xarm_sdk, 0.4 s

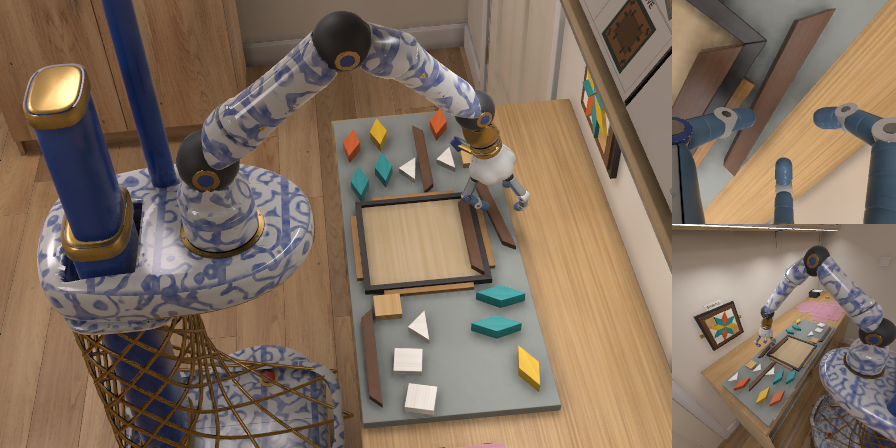R 609 73 854, 27 4 -96, 95 14 27, 60, tips 0 -38 140, 33 19 139, -33 19 139. Base. Camera 283 -1316 2230, 0 70 -71, 100 -6 -7
arm.set_servo_cartesian([608.9, 73.0, 853.7, 164.3, -0.1, 98.5])
arm.set_gripper_position(356)
arm.move_thumb(0.0, -37.6, 139.9)
arm.move_index(32.9, 19.1, 139.2)
arm.move_middle(-32.7, 18.7, 139.3)
base.move(0.0, 0.0, 0.0)

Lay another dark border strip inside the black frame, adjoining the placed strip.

arm.set_servo_cartesian([609.3, 70.6, 849.0, 164.1, 0.3, 98.9])
arm.set_gripper_position(358)
arm.move_thumb(0.0, -37.8, 139.2)
arm.move_index(33.0, 19.2, 139.7)
arm.move_middle(-32.9, 18.1, 139.5)
base.move(0.0, 0.1, 0.0)
